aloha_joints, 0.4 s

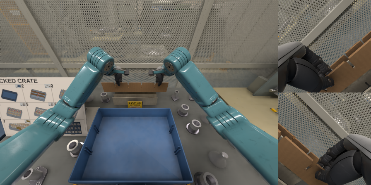R joints 68 16 -40 99 24 -101 42, 598 -114 1035, 9 0 -100, 100 0 9, 0, tips 15 39 124, 23 53 126, 6 53 125. L joints 66 15 -37 99 21 -102 39, 599 116 1035, 9 0 -100, -100 0 -9, 0, tips 15 -40 124, 23 -53 126, 6 -54 125. Torso joints 287. Base. Head 0 41. Camera 160 0 1350, 75 0 -66, 0 -100 0
[1.151, 0.254, -0.649, 1.723, 0.374, -1.779, 0.684, 0.00, 0.015, -0.040, 0.124, 0.023, -0.053, 0.126, 0.006, -0.054, 0.125, 1.181, 0.285, -0.704, 1.722, 0.420, -1.761, 0.731, 0.00, 0.015, 0.039, 0.124, 0.023, 0.053, 0.126, 0.006, 0.053, 0.125, 0.287, 0.000, 0.000, 0.000, 0.001, 0.722]

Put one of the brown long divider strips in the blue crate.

[1.122, 0.403, -0.771, 2.169, 0.520, -2.018, 0.983, 0.00, 0.017, -0.060, 0.116, 0.020, -0.041, 0.121, 0.005, -0.045, 0.120, 1.129, 0.414, -0.784, 2.172, 0.534, -2.009, 0.998, 0.00, 0.017, 0.058, 0.117, 0.021, 0.044, 0.122, 0.005, 0.046, 0.121, 0.287, 0.000, 0.000, 0.000, 0.001, 0.723]
